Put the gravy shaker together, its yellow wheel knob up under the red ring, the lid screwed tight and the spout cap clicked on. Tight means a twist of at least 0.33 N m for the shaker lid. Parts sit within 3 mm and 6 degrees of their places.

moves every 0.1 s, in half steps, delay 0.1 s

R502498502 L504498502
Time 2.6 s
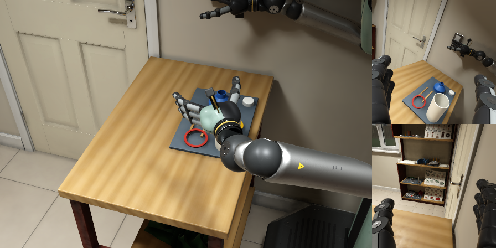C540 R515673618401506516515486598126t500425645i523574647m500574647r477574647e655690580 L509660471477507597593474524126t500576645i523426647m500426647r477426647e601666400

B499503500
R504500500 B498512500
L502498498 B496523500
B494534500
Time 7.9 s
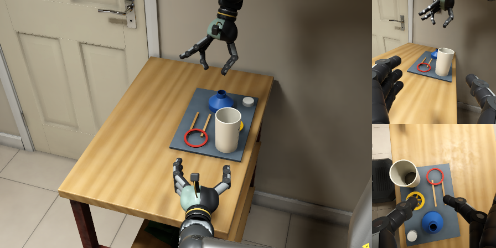C540 R518691541482589459404493527036t500467645i523599632m500521647r477599632e603630583 L507709453511508599599496489102t500561645i523441647m500441647r477441647e564672354

R536572503499478486500t500503500m500498500e476482496 L528548550500510506500
R544588506500488494500t500507498i500502498m500489497r500502498e504492504 L530546549500508504500
R551598512500496498500t500503499i500503497m500499500r500503497e523500510 L532544547498504504500
R551600514t500505500m500502501e530518506 L533540543498502502500
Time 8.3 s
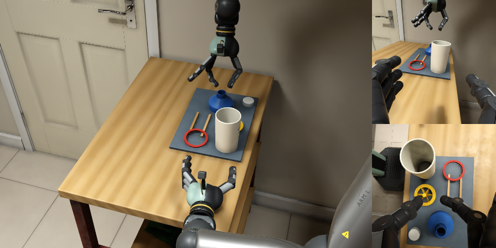C540 R527710543493590457401500516022t500475644i523598633m500514645r477598633e603628584 L513719464517508598599500483103t500561645i523441647m500441647r477441647e561675363

R547594514t500501500m500501500 L529534537
R535576513t500508498i500502498m500489496r500502498 L522524528
R521550508t500502500i500504496m500502500r500504496 L515516517
R512524503i500504496r500504496
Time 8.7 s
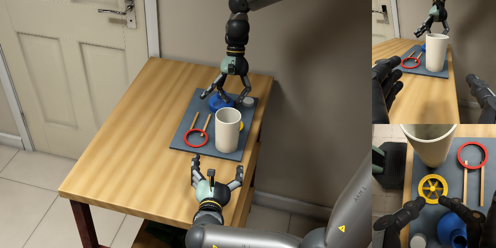C540 R534727546493590457401500516014t500480644i523597634m500512644r477597634e607633584 L517725470517509598599500483103t500561644i523441647m500441647r477441647e562677368

Rt500499501i500507494r500504496
L502498498
Ri500504496
hold
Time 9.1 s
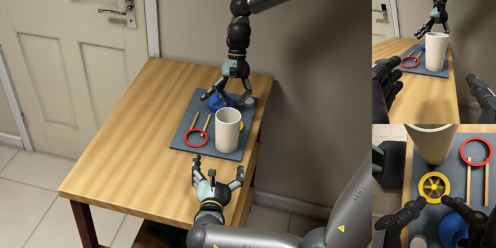C540 R534728546493590457401500516023t500479645i523603629m500519646r477597634e608634584 L518726471517509598599500483103t500561644i523441647m500441647r477441647e562677368

L502498498
R502496498r500504497
L502496496
hold
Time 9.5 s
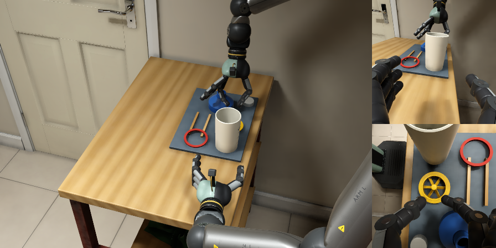C540 R534727546493590457401500516023t500479645i523602629m500519646r477599633e608633584 L518725470517509598599500483103t500561644i523441647m500441647r477441647e562677367

Rr500504496
R502498498
Rr500504497
R501508490r500502498
R498524480r500503497
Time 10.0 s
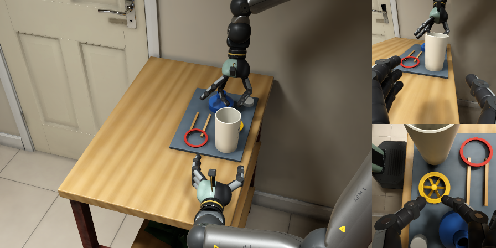C540 R534728545493590457401500516023t500479645i523602629m500519646r477601631e608634584 L518725470517509598599500483103t500561644i523441647m500441647r477441647e562677367

R496538472
R494544471
R498542482m500499500
R501538490t500504499i500498502m500494498r500498502
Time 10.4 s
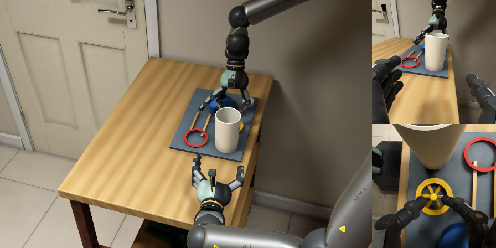C540 R533737540493590457401501516023t500479645i523602629m500519646r477602629e604639581 L518725470517509598599500483103t500561644i523441647m500441647r477441647e562677367

R500532496t500501500i500500501m500499500r500501500
R502526498t500503499m500497499r500500501
R502514500t500507498i500496504m500491497r500497503
Rt500501500i500499500m500499500r500499500
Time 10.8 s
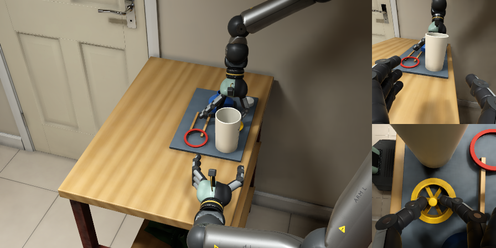C540 R533743540493590457401500516014t500482644i523601631m500514645r477601630e603642579 L518725470517509598599500483103t500561644i523441647m500441647r477441647e562677367

Rt500504499i500500499m500495499r500498502
Rt500499500i500504497m500501501r500502498
Rt500504499i500502498m500494498r500498502
Rt500509497i500499501m500487495r500495504
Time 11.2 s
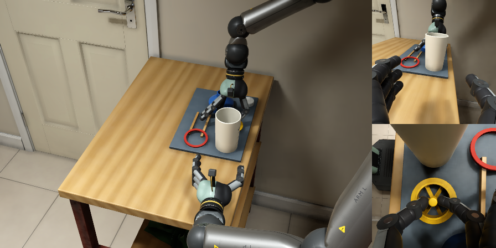C540 R533743540493590457401500516012t500483644i523598633m500512645r477600631e603642579 L518725470517509598599500483103t500561644i523441647m500441647r477441647e562677367

Rt500510496i500495504m500486494r500494505
Rt500511496i500495504m500486494r500494505
Ri500494504r500495503
Rr500496503
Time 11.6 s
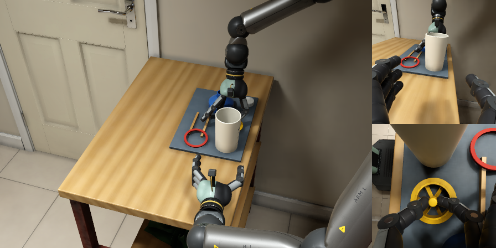C540 R533743540493590457401500516008t500485643i523592638m500511644r477592638e603642579 L518725470517509598599500483103t500561644i523441647m500441647r477441647e562677367

Ri500497502r500496502
Ri500495503r500495503
R502494498
R502474498r500495503
R502452498i500496502r500495503
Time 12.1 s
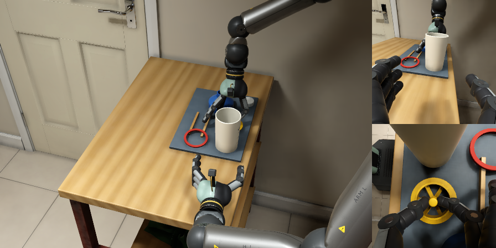C540 R533742540493590457401500516008t500485643i523586641m500511644r477587641e604641579 L518725470517509598599500483103t500561644i523441647m500441647r477441647e562677367

R502432500e506466519
R502416500
R500402498i500497502r500498501
R500396498
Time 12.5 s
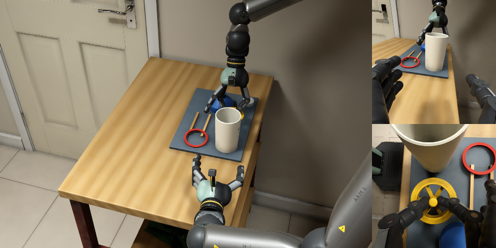C540 R533727540493590457401500517008t500485643i523583643m500511644r477584643e607633584 L518725470517509598599500483103t500561644i523441647m500441647r477441647e562677367

R500402498500502500500
R496412496500506500500i500500499r500499500
R493432493500514498500
R489456491500522498500i500500499r500498501
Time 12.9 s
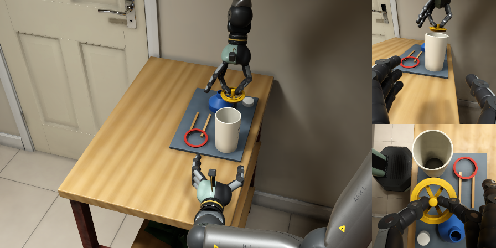C540 R532706539491590458402499520008t500485643i523581644m500511644r477582644e610626587 L518725470517509598599500483103t500561644i523441647m500441647r477441647e562677367

R483482487500528500500i500497501r500497501
R479500486500534500500
R477510484500538500500e500508498
R477514484500538500500
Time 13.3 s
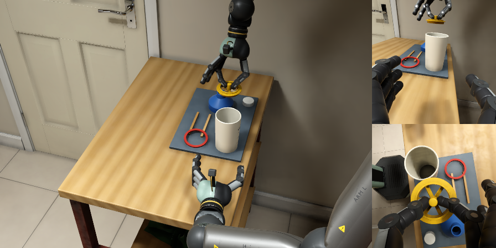C540 R528703537482590461409500542008t500485643i523579644m500511644r477579645e610627587 L518725470517509598599500483103t500561644i523441647m500441647r477441647e562677367

R483512487500532502500
R489510489500522502500
R496504496500512502500
hold
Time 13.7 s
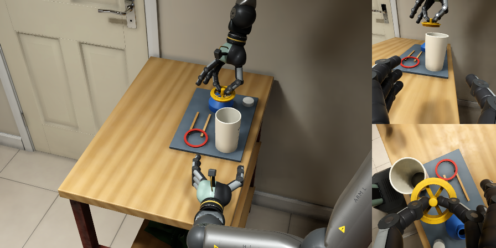C540 R524706535474590465420500560008t500485643i523578645m500511644r477578645e611629587 L518725470517509598599500483103t500561644i523441647m500441647r477441647e562677367

hold
R502498496
R506498478
R509500459
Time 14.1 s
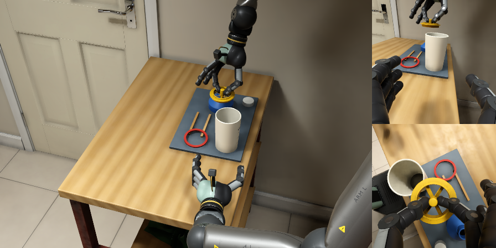C540 R524706534474590466421500561008t500485643i523578645m500511644r477578645e611630587 L518725470517509598599500483103t500561644i523441647m500441647r477441647e562677367

R512500447
R513500445
R513502445502500500500
R512504449
